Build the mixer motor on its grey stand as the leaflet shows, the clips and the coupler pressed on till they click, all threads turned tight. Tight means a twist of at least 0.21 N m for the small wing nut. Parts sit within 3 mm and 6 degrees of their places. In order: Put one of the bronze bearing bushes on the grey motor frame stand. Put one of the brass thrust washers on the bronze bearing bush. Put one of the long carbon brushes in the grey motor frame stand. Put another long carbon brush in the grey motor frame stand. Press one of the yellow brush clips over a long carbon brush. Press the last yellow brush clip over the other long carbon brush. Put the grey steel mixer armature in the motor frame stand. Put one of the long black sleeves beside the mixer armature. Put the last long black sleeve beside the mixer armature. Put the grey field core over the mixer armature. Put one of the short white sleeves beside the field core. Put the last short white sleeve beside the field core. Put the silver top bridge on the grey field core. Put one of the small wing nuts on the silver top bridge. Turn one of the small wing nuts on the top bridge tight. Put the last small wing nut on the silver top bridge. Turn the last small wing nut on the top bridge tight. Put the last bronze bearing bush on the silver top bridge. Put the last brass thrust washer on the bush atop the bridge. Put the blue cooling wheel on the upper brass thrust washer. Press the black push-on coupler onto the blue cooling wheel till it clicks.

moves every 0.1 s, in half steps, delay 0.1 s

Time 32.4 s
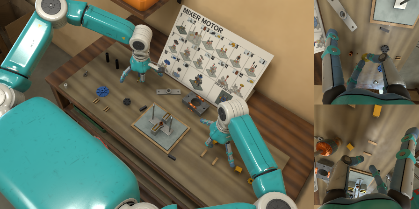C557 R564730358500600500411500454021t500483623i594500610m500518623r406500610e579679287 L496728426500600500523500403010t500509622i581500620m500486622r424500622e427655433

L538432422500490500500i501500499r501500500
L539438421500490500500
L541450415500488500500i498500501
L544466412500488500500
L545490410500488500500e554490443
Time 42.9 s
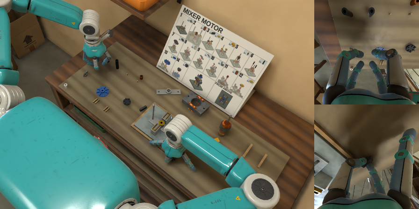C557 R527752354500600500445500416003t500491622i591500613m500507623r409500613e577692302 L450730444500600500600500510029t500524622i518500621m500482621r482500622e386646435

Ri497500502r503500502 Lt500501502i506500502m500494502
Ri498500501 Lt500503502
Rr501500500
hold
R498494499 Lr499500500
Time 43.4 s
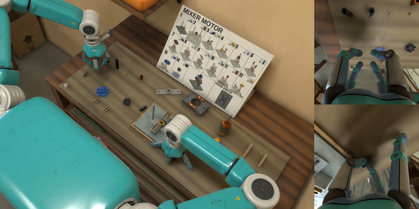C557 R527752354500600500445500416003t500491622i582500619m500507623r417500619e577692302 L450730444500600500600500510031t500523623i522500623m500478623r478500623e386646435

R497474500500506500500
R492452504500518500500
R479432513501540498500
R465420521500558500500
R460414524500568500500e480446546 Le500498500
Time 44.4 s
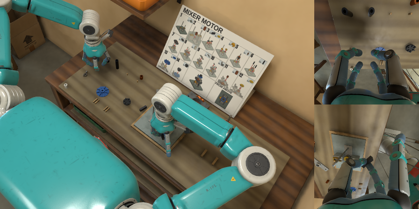C557 R516722364500600500402500480003t500491622i581500620m500507623r419500620e569674317 L450730444500600500600500510032t500523623i522500623m500478623r477500623e386646435

R517474584500568500500
R526492586500568500500
R528516580500568500500
R525540570503564500500e479516532
R516568544503546500500e489530522
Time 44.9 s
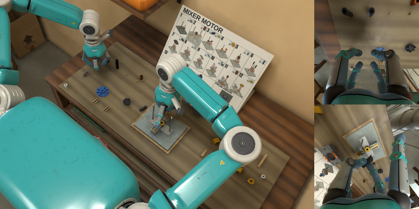C557 R520717386500600499410500543003t500491622i581500620m500507623r419500620e561671328 L450730444500600500600500510032t500523623i522500623m500478623r477500623e386646435

R508584519501528498500e498538512
R500576503
R498554499
R498524499502500501500
hold
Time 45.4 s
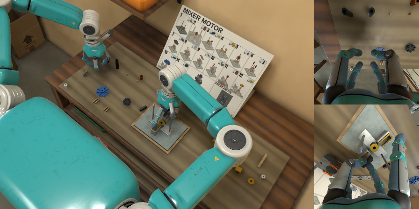C557 R522736392500600500422501563003t500491622i581500620m500507623r419500620e560679331 L450730444500600500600500510032t500523623i522500623m500478623r477500623e386646435

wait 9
R498496499t500513492i503500498m500483489
hold
hold
hold
R499502494
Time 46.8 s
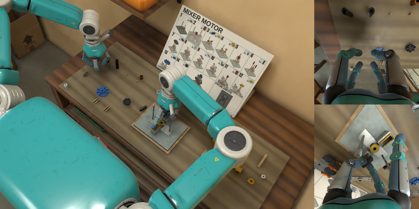C557 R522737392500600500422500563003t500492622i581500620m500507623r419500620e561680331 L450730444500600500600500510032t500523623i522500623m500478623r477500623e386646435

R499508492
R499510494
R498506499
R497502500
R496500499
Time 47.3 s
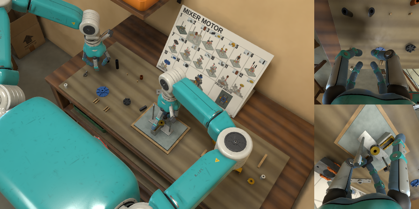C557 R522739391500600500422500563003t500492622i581500620m500507623r419500620e561681331 L450730444500600500600500510032t500523623i522500623m500478623r477500623e386646435

R494500501
hold
hold
hold
R498498499
R501498498
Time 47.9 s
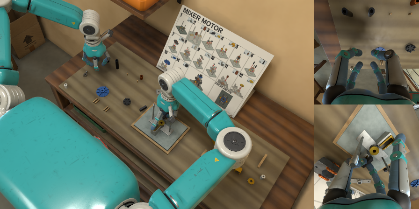C557 R522739392500600500422500563002t500492622i581500620m500507623r419500620e561681331 L450730444500600500600500510032t500523623i522500623m500478623r477500623e386646435

hold
R500498497
R500498497
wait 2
R500498500
R502498501
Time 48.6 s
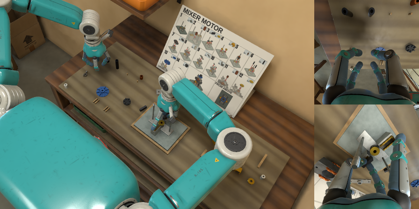C557 R522739391500600500422500563003t500492622i582500620m500507623r419500620e561681331 L450730444500600500600500510032t500523623i522500623m500478623r477500623e386646435

hold
hold
R498498499
hold
Rt500510494m500487492r497500498
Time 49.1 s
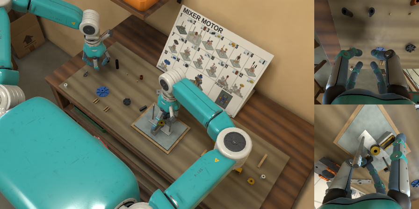C557 R522740392500600500422500563003t500492622i582500620m500507623r419500620e561681331 L450730444500600500600500510032t500523623i522500623m500478623r477500623e386646435

Rt500503498i501500500m500495498r499500499
Rt500499500m500501500r499500500
Rt500498500m500502500
Rt500497500m500503500
Rt500496500i499500501m500504500
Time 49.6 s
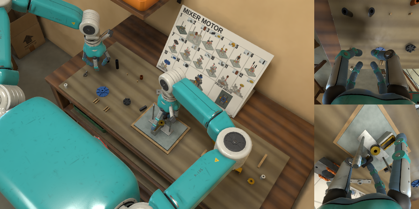C557 R522740392500600500422500563007t500489623i582500619m500510623r419500620e561681331 L450730444500600500600500510032t500523623i522500623m500478623r477500623e386646435

Ri502500499m500504500r497500498
Ri508500495m500504500r492500495
Rt500499500i507500495r489500492
Ri510500493r489500492
Rt500499500r493500495
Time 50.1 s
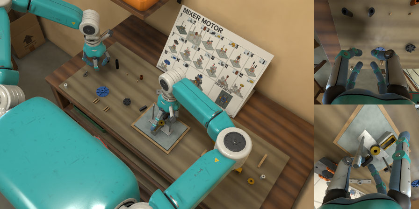C557 R522740392500600500422500563015t500486623i587500616m500514623r411500615e561681331 L450730444500600500600500510032t500523623i522500623m500478623r477500623e386646435

Ri506500495r495500495
R498494499r497500497
R498474499i503500497
R504454495
R523446478r499500499
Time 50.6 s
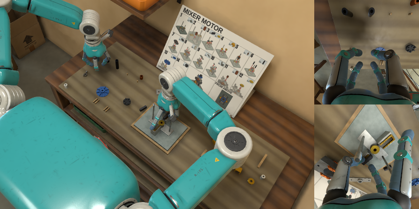C557 R522736392500600500422500563016t500485623i590500614m500515623r405500609e561680331 L450730444500600500600500510032t500523623i522500623m500478623r477500623e386646435

R547448458
R563456445
R569466441
R571472439e537482427
R572472437
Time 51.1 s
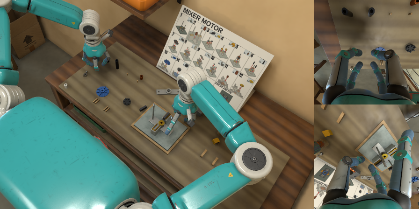C557 R537725380500600500422500563017t500485623i590500614m500515623r404500608e569675318 L450730444500600500600500510032t500523623i522500623m500478623r477500623e386646435

R574472439
R572472440
R572472440
R568472442
R554478453
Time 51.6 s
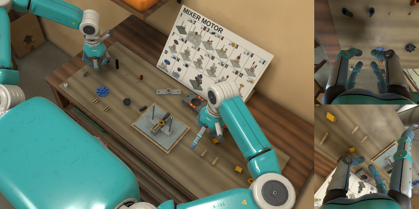C557 R557719364500600500422500563017t500485623i590500614m500515623r404500608e576672297 L450730444500600500600500510032t500523623i522500623m500478623r477500623e386646435

R538484466
R520490482
hold
hold
hold
hold
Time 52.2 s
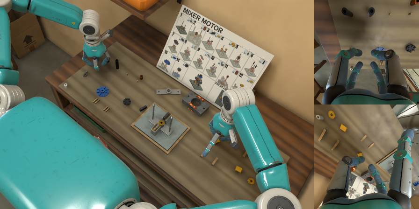C557 R564716358500600500422500563017t500485623i590500614m500515623r404500608e578671287 L450730444500600500600500510032t500523623i522500623m500478623r477500623e386646435

R477498509t500498500m500502500e497492513
R452498520501498498500
R428496531
R411496539500498500500
R403496542500496500500
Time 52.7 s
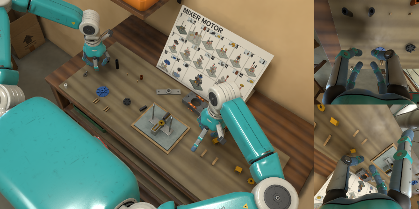C557 R553716363501600500422500562020t500483623i590500614m500516623r404500608e577669293 L450730444500600500600500510032t500523623i522500623m500478623r477500623e386646435

R403498542500496500500
R403498542500496500500e469494578
R405500541e463488576
R403506542500496500500
R406514542
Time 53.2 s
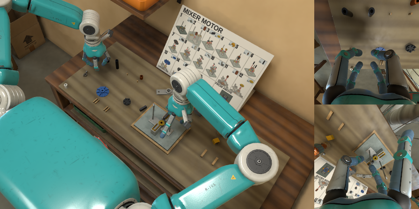C557 R527716375501600500420501560020t500483623i590500614m500517623r404500608e569668314 L450730444500600500600500510032t500523623i522500623m500478623r477500623e386646435

R411530539502496501500
R416542537
R424556533500498500500
R431568531500496500500
R435574529
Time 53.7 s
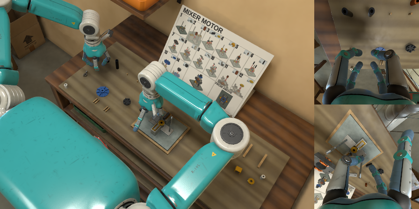C557 R504728385501600499418501557020t500483623i590500614m500517623r404500608e557672334 L450730444500600500600500510032t500523623i522500623m500478623r477500623e386646435

R440574526502496501500
R451560519e461532535
R466538513e470518524
R484516507
R494504501
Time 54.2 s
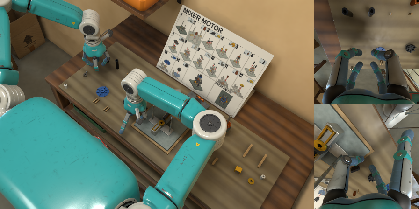C557 R492744391500600500417500555020t500483623i590500614m500517623r404500608e546681344 L450730444500600500600500510032t500523623i522500623m500478623r477500623e386646435

hold
hold
hold
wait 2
R503496500491498505500
R506494499483498512500
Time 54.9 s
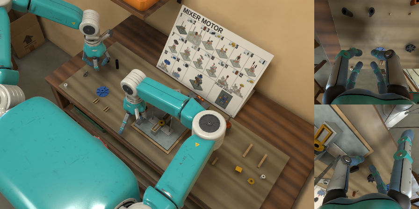C557 R492744391500600500417500555020t500483623i590500614m500517623r404500608e546682344 L450730444500600500600500510032t500523623i522500623m500478623r477500623e386646435

R504494501479500513500
R502496501479500513500
R500500503479500513500
R500504503483500512500
R502512501489500507500
